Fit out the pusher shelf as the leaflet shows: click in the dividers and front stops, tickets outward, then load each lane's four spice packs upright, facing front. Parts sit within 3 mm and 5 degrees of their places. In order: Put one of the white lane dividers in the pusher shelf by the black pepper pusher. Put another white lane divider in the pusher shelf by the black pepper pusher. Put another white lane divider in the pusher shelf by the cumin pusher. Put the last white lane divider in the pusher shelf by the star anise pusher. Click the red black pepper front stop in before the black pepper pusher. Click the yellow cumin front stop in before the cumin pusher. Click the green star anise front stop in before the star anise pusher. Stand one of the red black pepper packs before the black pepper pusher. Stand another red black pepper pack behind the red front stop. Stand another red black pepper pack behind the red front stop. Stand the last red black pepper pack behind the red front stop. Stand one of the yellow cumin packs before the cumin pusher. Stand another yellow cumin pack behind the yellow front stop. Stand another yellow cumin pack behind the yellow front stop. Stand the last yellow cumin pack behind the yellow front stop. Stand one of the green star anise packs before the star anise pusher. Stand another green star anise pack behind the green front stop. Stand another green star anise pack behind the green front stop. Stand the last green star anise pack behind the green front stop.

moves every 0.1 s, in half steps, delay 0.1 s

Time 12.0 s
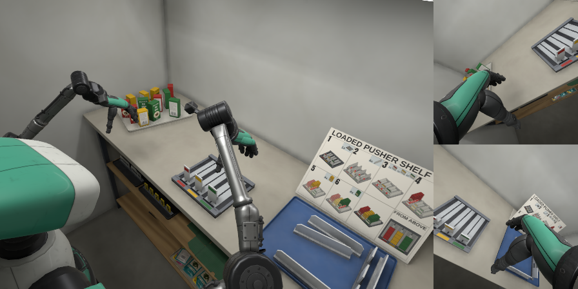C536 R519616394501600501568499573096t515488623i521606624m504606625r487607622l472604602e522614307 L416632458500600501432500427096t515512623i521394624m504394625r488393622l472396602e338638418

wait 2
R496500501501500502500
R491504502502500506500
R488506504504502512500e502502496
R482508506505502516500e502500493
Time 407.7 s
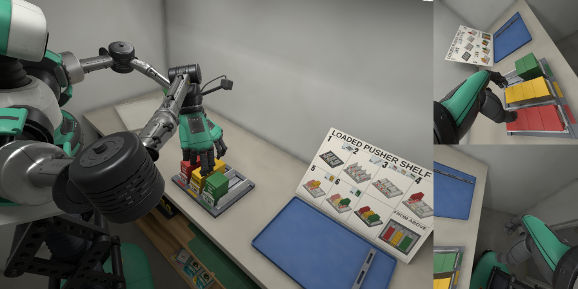C536 R497606379499599517534516407051t515514624i524580626m506580625r490540566l478539560e471558313 L502648447502599511410497543068t515495624i524412625m506412626r490460566l479461559e411581499

L469500583496462501500
L469500583496464501500
L468502581497464500500e447496529
L468500581497464500500e449494526
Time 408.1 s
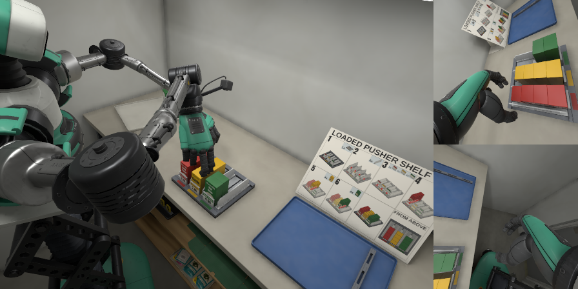C536 R497606379499599516534516407051t515514624i524580626m506580625r490540566l478539560e471558313 L495649465499600507401498517068t515495624i524412625m506412626r490460566l479461560e399582507

L468500581497464500500e450500523
L467500582497464500500e452502519
L467502582497464500500e450502517
L467500582496464498500e449502516
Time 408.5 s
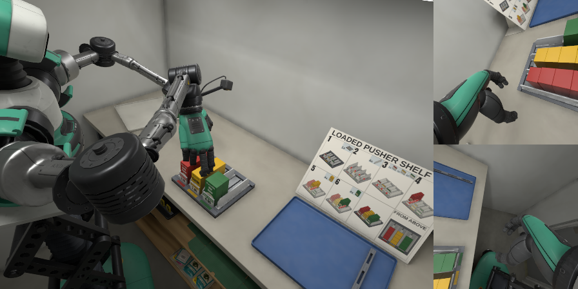C536 R497606379499599516534516407051t515514624i524580626m506580625r490540566l478539560e471558313 L487649482499600504401499489068t515495624i524412625m506412626r490460566l479461560e388582512

L467502582496464498500e454506512
L467500582496464498500e453502510
L465500581499464498500
L465502581499464498500
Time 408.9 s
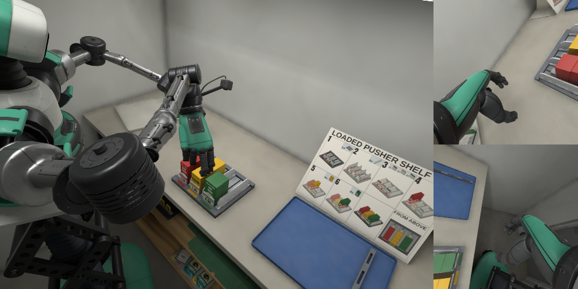C536 R497606379499599516534516407051t515514624i524580626m506580625r490540566l478539560e471558313 L480650500500600500407500462068t515495624i524412625m506412626r490460566l479461560e377582515

L465500581498464497500
L465502584498464497500
L464502582498464497500
L465500581499462498500
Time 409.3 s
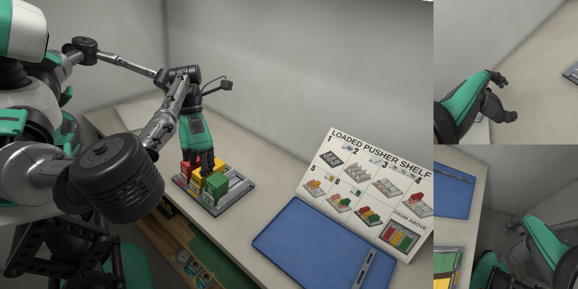C536 R497606379499599516534516407051t515514624i524580626m506580625r490540566l478539560e471558313 L472650518503600498421501439068t515495624i524412625m506412626r490460566l479461560e368583516

L464500582500462497500
L463502580499464496500e476496501
L463502580499464496500e480494500
L464500579500464497500
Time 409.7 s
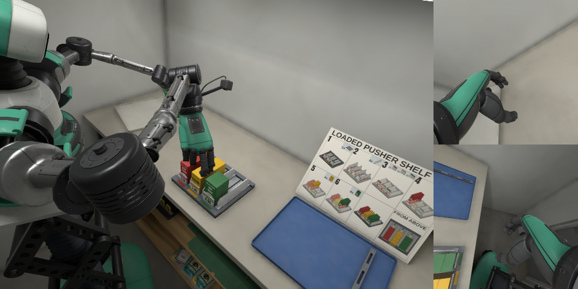C536 R497606379499599516534516407051t515514624i524580626m506580625r490540566l478539560e471558313 L464650536506600498441502419068t515495624i524412625m506412626r490460566l479461560e363584516

L463500580500464497500
L463500580502464496500
L463500580502464496500
L463502580502464496500
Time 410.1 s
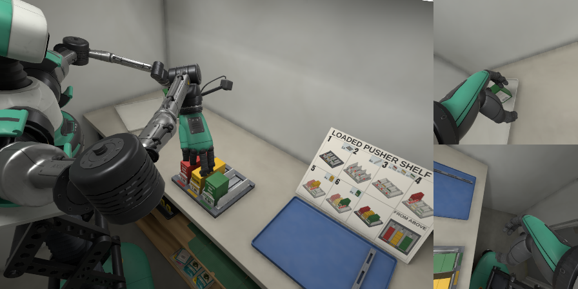C536 R497606379499599516534516407051t515514624i524580626m506580625r490540566l478539560e471559313 L456651553510600500465503406068t515495624i524412625m506412626r490460566l479461560e360584516

L463502580502462496500
L463500578502462496500
L462500576502464496500
L461500579502464496500e517494500
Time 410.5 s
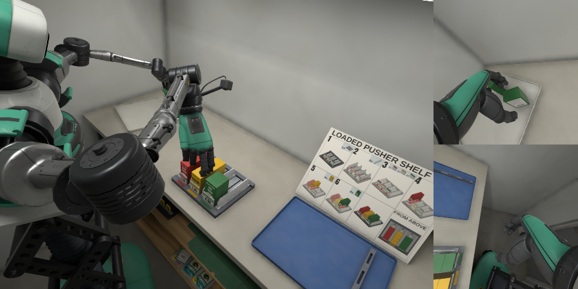C536 R497606379499599516534516407051t515514624i524580626m506580625r490540566l478539560e471559313 L448651571513599503493504400068t515495624i524412625m506412626r490460566l479461560e361585516

L461500579502464496500
L465500576505464496500
L466504568503468498500
L470502557503472498500
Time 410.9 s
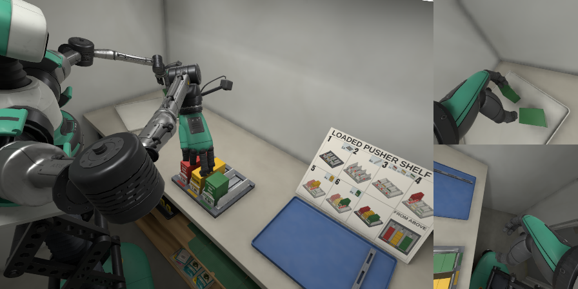C536 R497606379499599516534516407051t515514624i524580626m506580625r490540566l478539560e471558313 L439651588514599508520505402068t515495624i524412625m506412626r490460566l479461560e366585516

L477504542503478498500
L484506529503486500500
L492506519503492500500
L496506511502494499500
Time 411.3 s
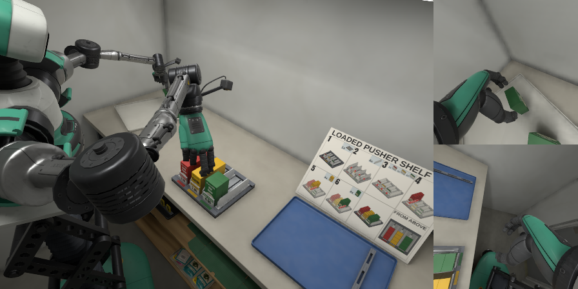C536 R497606379499599516534516407051t515514624i524580626m506580625r490540566l478539560e471558313 L434652598514598512536506407068t515495624i524412625m506412626r490460566l479461560e372586515

L496502505
L498500501
hold
L500500500
hold
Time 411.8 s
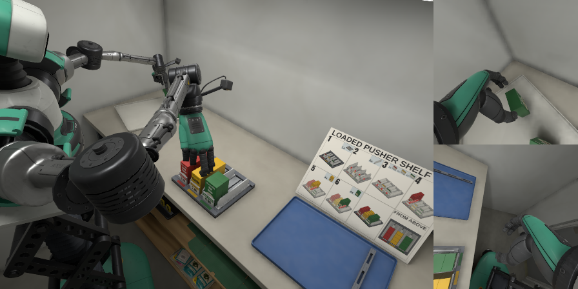C536 R497606379499599516534516407051t515514624i524580626m506580625r490540566l478539560e471558313 L433653599514598513538506408068t515495624i524412625m506412626r490460566l479461560e373587515

L500500500
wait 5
L498500501
hold
hold
L500498500
L501500502
L505508504500498500500
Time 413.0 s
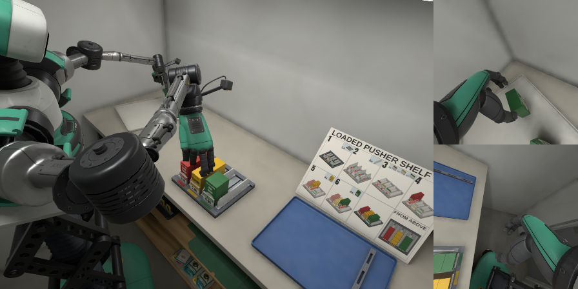C536 R497606379499599516534516407051t515514624i524580626m506580625r490540566l478539560e471558313 L433653600514598513538506408068t515495624i524412625m506412626r490460566l479461560e373587515

L508518504500496500500
L507530502
L501536502
L498538501
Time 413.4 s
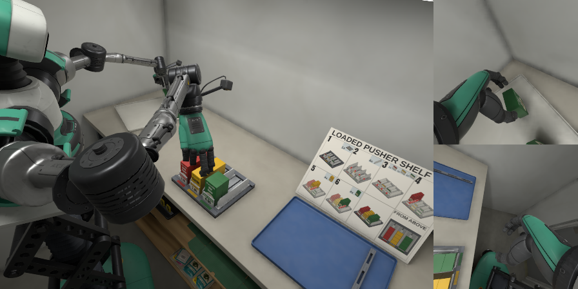C536 R497606379499599516534516407051t515514624i524580626m506580625r490540566l478539560e471558313 L434657600514598513540506409068t515495624i524412625m506412626r490460566l479461560e377589515

L500534500
L500528500
L499520498
L500510500
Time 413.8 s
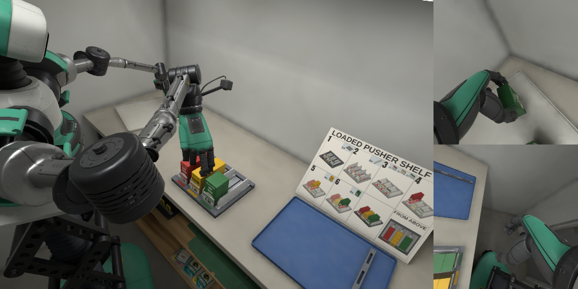C536 R497606379499599516534516407051t515514624i524580626m506580625r490540566l478539560e471558313 L434665601514598513540506409068t515495624i524412625m506412626r490460566l479461560e380593513

L500506500
hold
hold
hold
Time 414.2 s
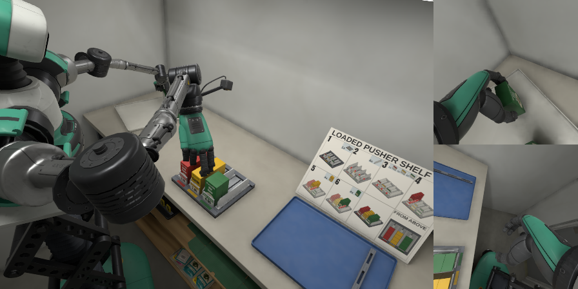C536 R497606379499599516534516407051t515514624i524580626m506580625r490540566l478539560e471558313 L434667601514598513540507409068t515495624i524412625m506412626r490460566l479461560e381594513

L500500500
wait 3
Lt500494500i500505500m500505500
hold
Lt500494500i500505500m500505500
Lt500495500i500505500m500505500
Lt500496500i500505500m500505500
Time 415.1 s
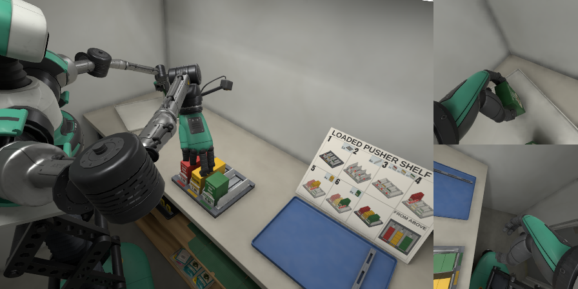C536 R497606379499599516534516407051t515514624i524580626m506580625r490540566l478539560e471558313 L434667600514598513540507409059t515490624i524416625m506416626r490460566l479461560e381594513

Lt500501500i500505500m500506500
Lt500492500i500503500m500504499
Lt501475496i499510499m500510497r500500497l500500498
Lt503458490i498517497m500516495
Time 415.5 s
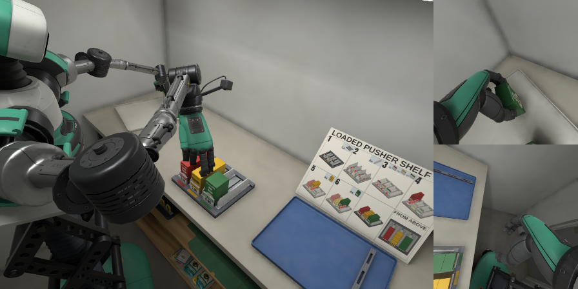C536 R497606379499599516534516407051t515514624i524580626m506580625r490540566l478539560e471558313 L434667601514598513540507409055t515490624i524420626m506420626r490460566l479461560e381594513

Lt504457487i498520496m500519494r500500497l501500497
Lt504457486i498523495m499522493r500500497l501499497
Lm499523493r500500497
Lr500500497l500500498
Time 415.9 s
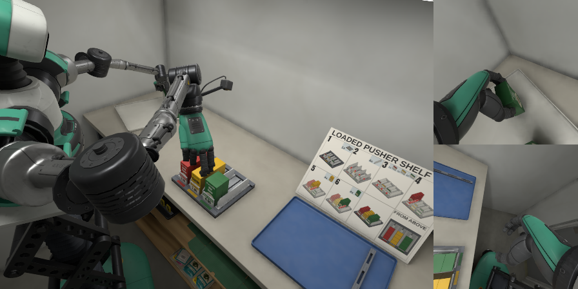C536 R497606379499599516534516407051t515514624i524580626m506580625r490540566l478539560e471558313 L434667600514598513540506409050t515485624i524420625m506420625r490460563l479461556e381594513

Lr500500497l500500498
L500494500
L500488500r500499497l500499498
L500470500
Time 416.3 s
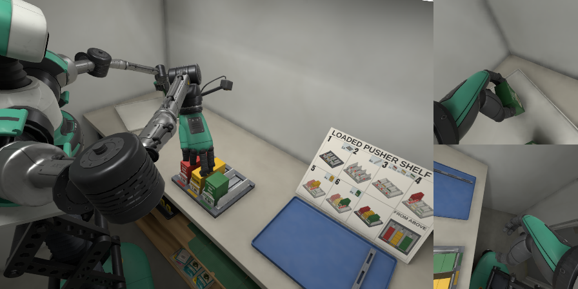C536 R497606379499599516534516407051t515514624i524580626m506580625r490540566l478539560e471558313 L434666600514598513540506409050t515485624i523420625m506420625r491460559l479460554e381594513

L499444498
L500428500r499499499l500499499e479464508
L500424500
L500428500
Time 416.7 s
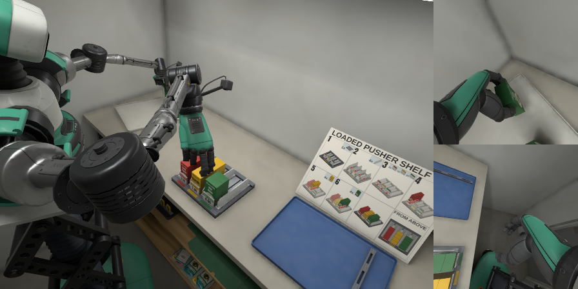C536 R497606379499599516534516407051t515514624i524580626m506580625r490540566l478539560e471558313 L434656601514598513540507409050t515485624i523420625m506420625r490459557l479459552e377589515

L500436500r500499499l500499499
L500446500
L500458500
L500470500
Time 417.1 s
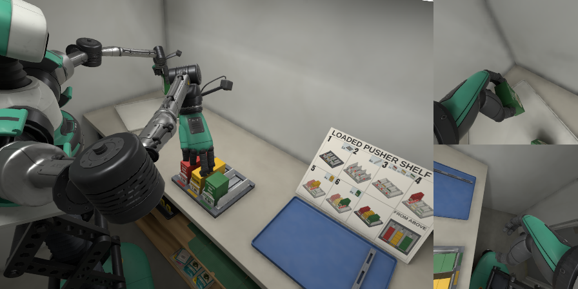C536 R497606379499599516534516407051t515514624i524580626m506580625r490540566l478539560e471558313 L434642600514598513540506409050t515485624i523420625m506420625r490458556l478458551e373584515

L500482500
L500490500
hold
L500498500
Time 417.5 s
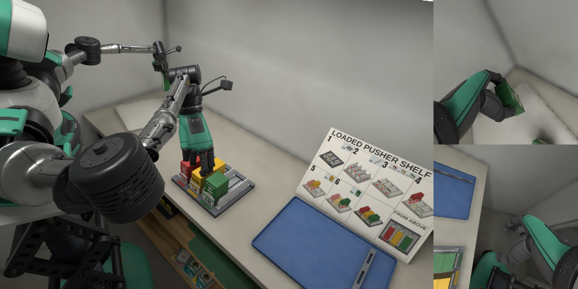C536 R497606379499599516534516407051t515514624i524580626m506580625r490540566l478539560e471558313 L434638600514598513540506409050t515485624i523420625m506420625r490458556l478458551e373583515

hold
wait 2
L514496479501508502500
L528492457501520502500
L539486438500528500500
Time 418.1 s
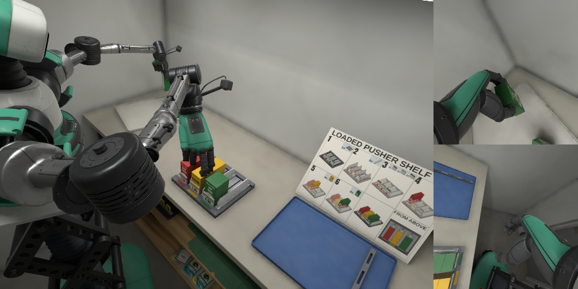C536 R497606379499599516534516407051t515514624i524580626m506580625r490540566l478539560e471558313 L436637599514598513538507408050t515485624i523420625m506420625r490458556l478458551e372583516

L546486428497534500500e470490503
L550490420497536500500e470490500
L551494417499538498500e476496501
L548498417500538500500e481496502
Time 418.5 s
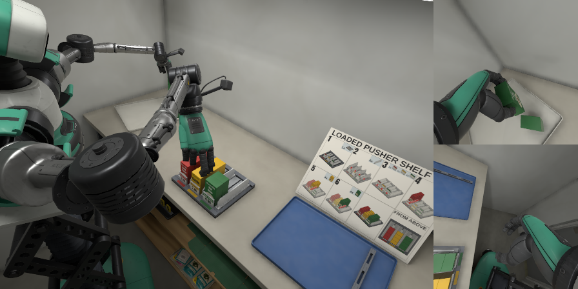C536 R497606379499599516534516407051t515514624i524580626m506580625r490540566l478539560e471558313 L445635584516598509515507401050t515485624i523420625m506420625r490458556l478458551e365581516

L549498416498538501500e486500498
L547498412497538500500e490504500
L546498411497538500500e493498500
L546498411497538500500
